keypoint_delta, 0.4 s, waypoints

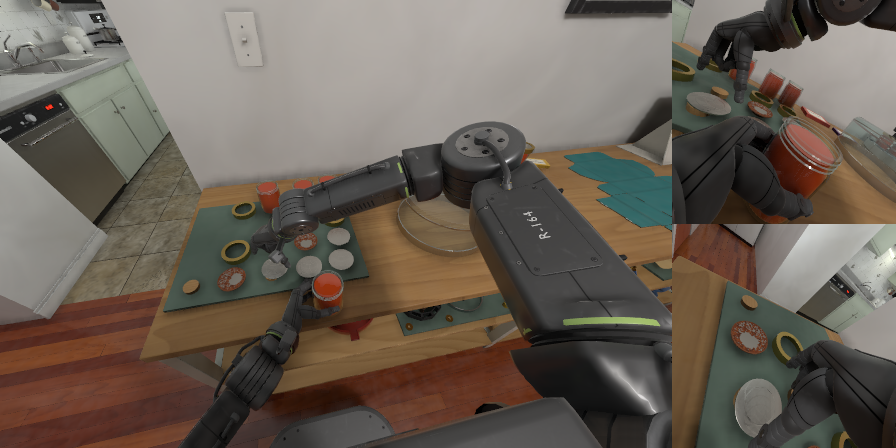R -162 453 334, 0 100 0, -91 0 41, 61, tips 13 -10 103, 13 89 104, 5 38 71, -8 34 56, -18 33 50. L -19 473 245, 86 29 42, 44 0 -90, 65, tips 13 -3 105, 17 -82 106, 3 -79 105, -10 -78 102, -23 -77 91. Base. Head -11 45. Camera 1281, 0 71 71, 100 0 0

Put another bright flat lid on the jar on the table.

R501506501492499503506499497t500505502i499493502m501498492r500500499l500500500 L500500500494500514507500486t502465494i499515502m500514499r500507501l500500500 B500500500
